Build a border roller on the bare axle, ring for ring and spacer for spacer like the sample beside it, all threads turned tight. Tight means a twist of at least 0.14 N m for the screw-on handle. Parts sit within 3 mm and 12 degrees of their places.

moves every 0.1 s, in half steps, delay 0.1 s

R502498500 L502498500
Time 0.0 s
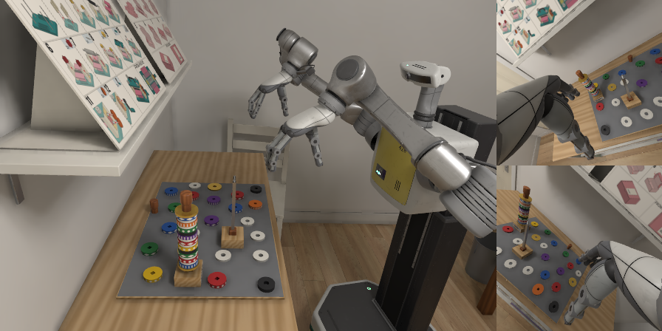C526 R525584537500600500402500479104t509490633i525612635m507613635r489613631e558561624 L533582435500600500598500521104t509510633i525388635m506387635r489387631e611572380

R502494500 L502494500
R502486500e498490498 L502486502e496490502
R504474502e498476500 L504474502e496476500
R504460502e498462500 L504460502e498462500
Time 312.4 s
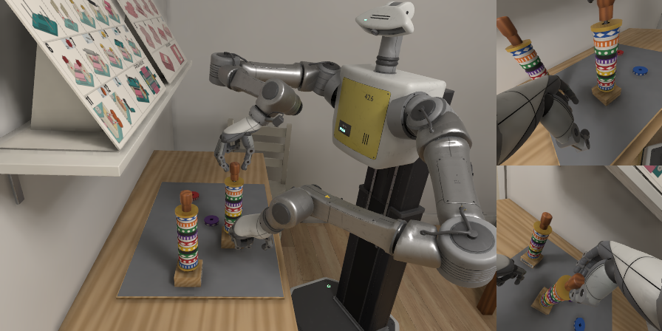C526 R497603469500600500400500495035t514525634i526575635m507576635r489545565e484549551 L511647437512594533597496476039t513487628i516411630m507453580r489456571e607594373

R501498503500468500500r500499505
R502498505500436500500r500499505e494490562
R502498505498408499500r500499503
R502496505498390499500
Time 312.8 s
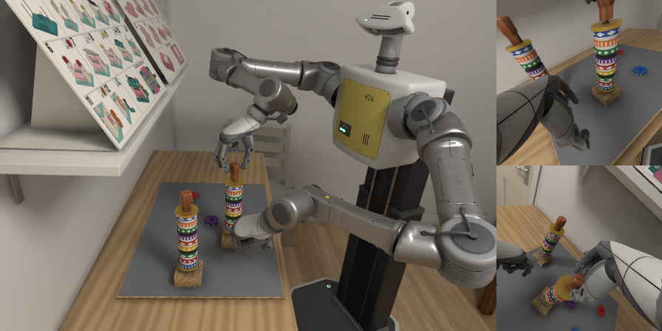C526 R497603468500600501411500454035t514525634i526576635m507576635r489544571e483547562 L511647437512594533597496476039t513487628i516411630m507453580r489456571e607595373

R500498504498386499500e499510603
R500498504498386499500
R501498503498388499500
R501498503497394497500
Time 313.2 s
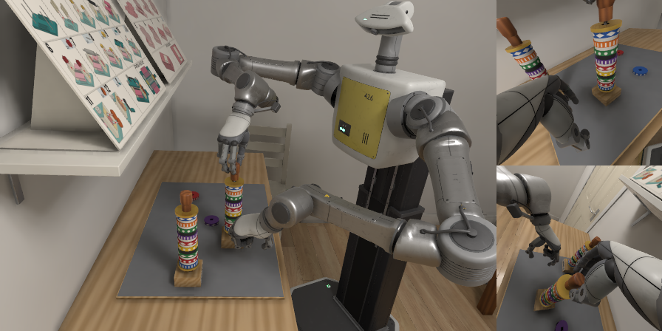C526 R497603469499600502472501404035t514525634i526576635m507576635r489543571e484546580 L510647437512594532597496476039t513487628i516411630m507453580r489456571e607594373

R501496503497400497500
R499496502498404499500
R500496500498404499500e493524465
R503496499499400497500
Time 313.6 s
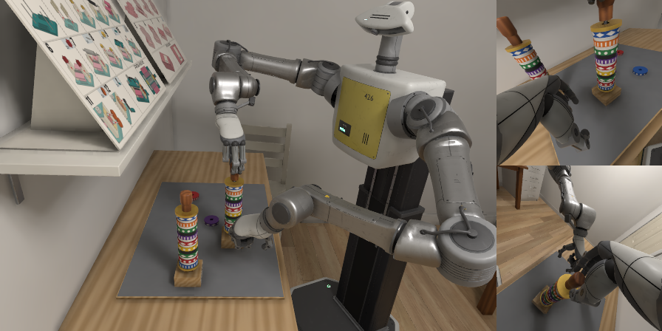C526 R496603469499600500541501409035t514525634i526576635m507576635r489543571e484544578 L511647437512594532597496476039t513487628i516411630m507453580r489456571e607594373

R506498502502394496500
R506498502501388498500
R506496502501386498500
R506496500501394498500e509518389
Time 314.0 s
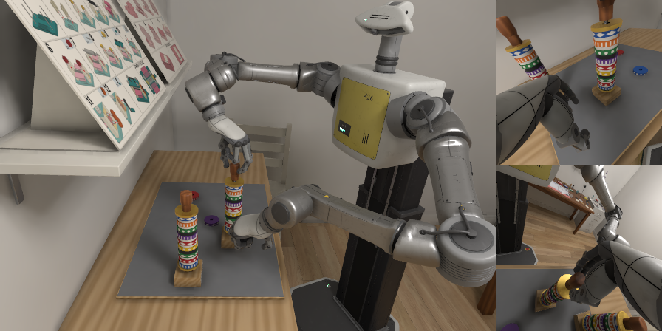C526 R496603469499600499593500463035t514525634i526576635m507576635r489543571e483554561 L510647437512594532597496476039t513487628i516411630m507453580r489456571e607594373

R506496500503420499500
R505498504503450499500
R502498505502476501500
hold
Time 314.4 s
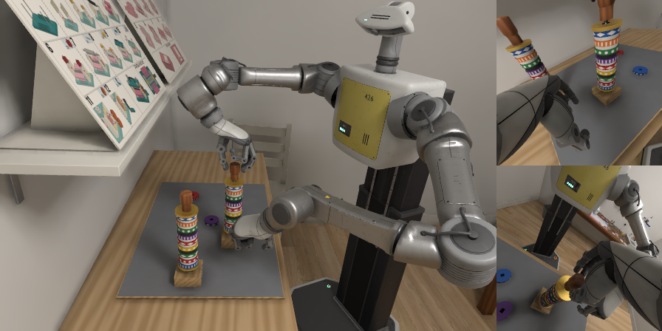C526 R497603469500600499600500503035t514525634i526576635m507576635r489543571e484554550 L511647437512594533597496476039t513487628i516411630m507453580r489456571e607594373

hold
hold
Rt500502500i500498500m500497500
Rt501505500i500496500m500495500
